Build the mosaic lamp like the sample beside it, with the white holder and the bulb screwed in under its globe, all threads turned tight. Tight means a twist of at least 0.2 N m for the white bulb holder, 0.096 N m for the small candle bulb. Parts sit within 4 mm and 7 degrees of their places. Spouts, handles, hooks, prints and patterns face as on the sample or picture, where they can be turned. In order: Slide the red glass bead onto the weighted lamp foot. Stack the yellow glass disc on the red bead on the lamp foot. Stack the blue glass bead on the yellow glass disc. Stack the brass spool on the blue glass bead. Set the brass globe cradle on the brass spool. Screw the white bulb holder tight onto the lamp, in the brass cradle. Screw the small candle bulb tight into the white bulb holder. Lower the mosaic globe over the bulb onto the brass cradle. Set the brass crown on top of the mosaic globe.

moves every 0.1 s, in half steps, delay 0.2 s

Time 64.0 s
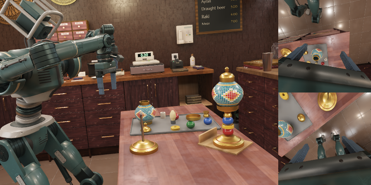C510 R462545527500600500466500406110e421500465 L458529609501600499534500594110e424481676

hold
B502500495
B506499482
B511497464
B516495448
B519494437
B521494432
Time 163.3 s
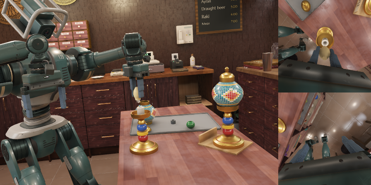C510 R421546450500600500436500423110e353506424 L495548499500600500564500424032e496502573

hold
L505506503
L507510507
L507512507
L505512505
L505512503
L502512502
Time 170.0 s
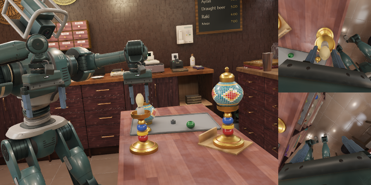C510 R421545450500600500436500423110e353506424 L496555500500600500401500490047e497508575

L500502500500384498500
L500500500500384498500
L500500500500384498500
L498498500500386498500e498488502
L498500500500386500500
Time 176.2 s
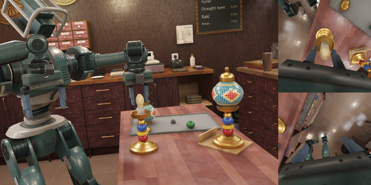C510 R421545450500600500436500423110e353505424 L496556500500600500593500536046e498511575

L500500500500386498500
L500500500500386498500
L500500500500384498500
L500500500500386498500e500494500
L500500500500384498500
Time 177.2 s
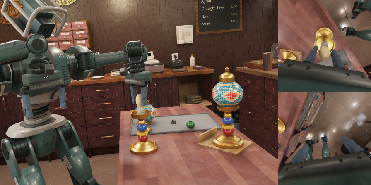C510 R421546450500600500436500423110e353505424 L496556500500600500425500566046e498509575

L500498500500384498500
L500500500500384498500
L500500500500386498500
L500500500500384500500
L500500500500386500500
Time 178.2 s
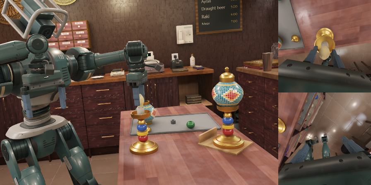C510 R421546450500600500436500423110e353506424 L496556500500600500476500403046e497507575

L500500500500384500500
L500500500500386500500
L500500500500386498500
L500500500500410498500e498490502
L500500502500452500500
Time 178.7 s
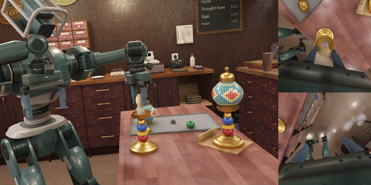C510 R421546450500600500436500423110e353505424 L496556500500600500564500423046e497506575

hold
L500500500
hold
L500500500500500500482
L500500500
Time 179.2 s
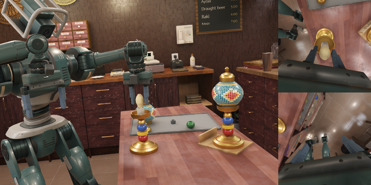C510 R421545450500600500436500423110e353505424 L496556500500600500593500464046e497505575

hold
hold
hold
hold
L500500500500524500496
L500500500500568500500
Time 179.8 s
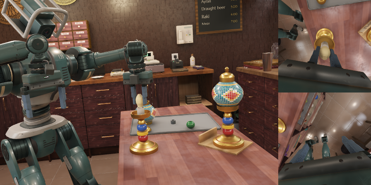C510 R421545450500600500436500423110e353505424 L496556500500600500593500464032e497505575

L500500500500602500500
L500500500500614502500
L500500500500614502500
L500500500500614502500
L500500500500614502500
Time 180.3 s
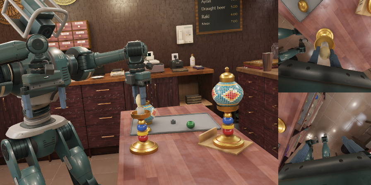C510 R421546450500600500436500423110e353505424 L496556500500600500555500416032e497506575

L500500500500616502500
L500500500502616502500
L500500500500614500500e500498500
L500500498500614500500
L500500498500614500500
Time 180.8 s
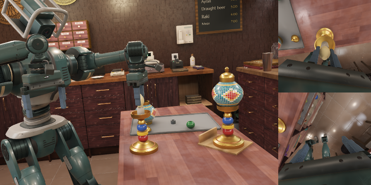C510 R421545450500600500436500423110e353505424 L496556500500600500457500410032e498508575

L500500498500616502500
L500500498500616502500
L500500498500616502500
L500500498500616502500
L500500498500614502500
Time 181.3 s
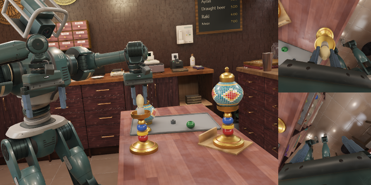C510 R421545450500600500436500423110e353505424 L496556500500600500400500490032e498508575

L498500498500614502500
L498500498501616504500e500500500
L498500498501616504500
L498500498501616504500
L498500498500614502500
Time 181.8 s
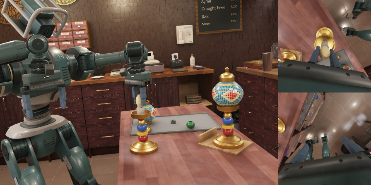C510 R421545450500600500436500423110e353505424 L496557500501600500440501580032e498509575

L498500498502614502500
L498500498502616502500
L498500500502616502500
L498500500500614502500
L500500500500616502500
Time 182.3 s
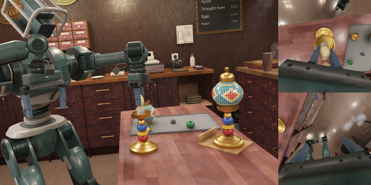C510 R421545450500600500436500423110e353505424 L496557500500600500538500592032e498510575

L500500498502614502500e499498496
L498500498500590500500
L500500498500548500500
hold
hold
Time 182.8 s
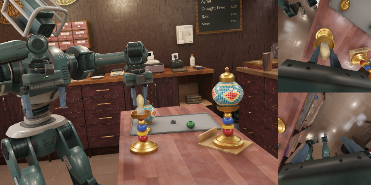C510 R421545450500600500436500423110e353505424 L496557500500600500598500521032e498511575

hold
L500500500500500500514
hold
L500500500
hold
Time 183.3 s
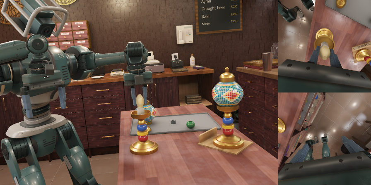C510 R421546450500600500436500423110e353505424 L496557500500600500599500514037e498511575

L500500500500476500500
L500500500500438500500
L500500500500408500500
L500500500500398498500
L500500500500396498500
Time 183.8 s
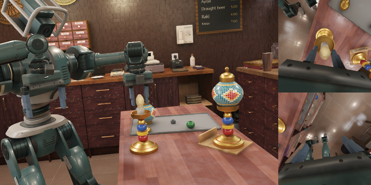C510 R421545450500600500436500423110e353505424 L496557500500600500594500533046e498511575

L500500500500396498500
L500500500500396498500
L500502500500396498500
L500502500498398500500
L500500500498398500500
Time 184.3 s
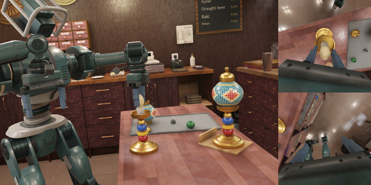C510 R421545450500600500436500423110e353505424 L496557500500600500539500592046e498511575

L500500500500396498500e500494500
L498500500500396498500
L500500500500396498500
L500500502500396500500
L500500500500396500500
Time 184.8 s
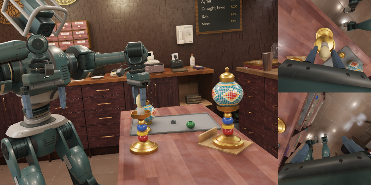C510 R421545450500600500436500423110e353504424 L496557500500600500442500582046e498510575

L500500500500398500500
L500500500500418498500
L500500500500458498500
hold
hold
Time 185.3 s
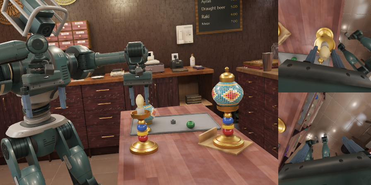C510 R421546450500600500436500423110e352504424 L496557500500600500400500508046e498511575

L500500500500500500482
hold
hold
hold
L500500500500508500500
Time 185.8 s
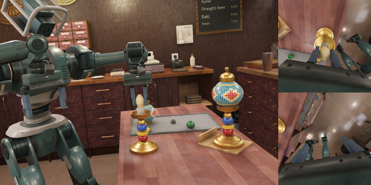C510 R421546450500600500436500423110e352504424 L496557500500600500400500502032e498511575

L500500500500542502500
L500500500500578502500e500496498
L500502500500596502500
L500502500500600502500
L500502500500602502500
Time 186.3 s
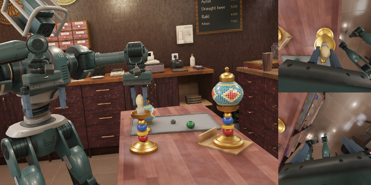C510 R421546450500600500436500423110e352505424 L496557500500600500405500530032e498510575

L500502500500602502500
L500502500502602502500
L500502500502602502500
L500504500502604502500
L500504500502602502500
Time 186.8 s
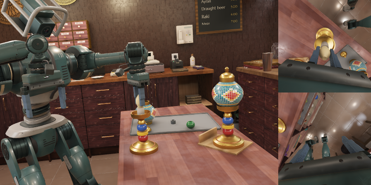C510 R421545450500600500436500423110e353505424 L496557500501600499464501593032e498511575

L500504500502602502500
L500504500502594502500
L500504500502562500500
L500504498502526500500
hold
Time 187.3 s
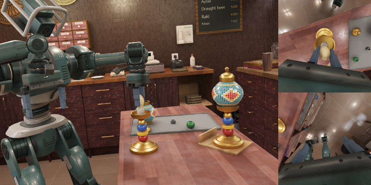C510 R421545450500600500436500423110e353505424 L496557500500600499551501586032e498512575

hold
L500504498500502500540
L500502498500502500540
L500500500500500500539
hold
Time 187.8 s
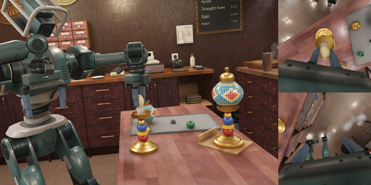C510 R421545450500600500436500423110e353505424 L496557500500600500560500580036e498512575

hold
hold
hold
hold
L500498500
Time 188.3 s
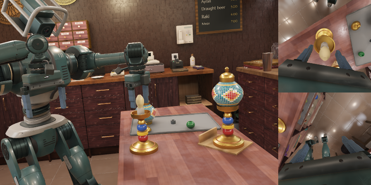C510 R421545450500600500436500423110e353505424 L496557500500600500560500580075e498512575

L500488500
L500472500
L502454508498492500500
L502442520494480503500
L505442548491464506500e506476560
L508454574490454510500
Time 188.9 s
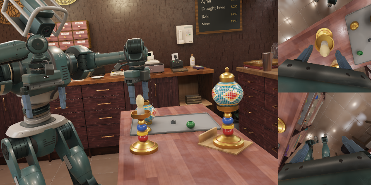C510 R421545450500600500436500423110e353505424 L496554500500600500560500580075e498509575

L512484593490448512500
L511514598491446514500
L510538596492446514500
L510546594493448516500
L510548594493448518500
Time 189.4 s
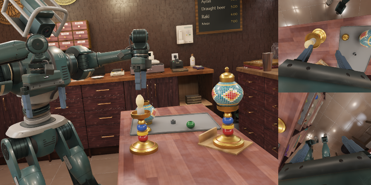C510 R421545450500600500436500423110e353505424 L499544520494599489522512597075e499509598

L510548594493448518500
L510544594494448520500
L510540594496450519500
L510536596496450521500
L511532598496450523500
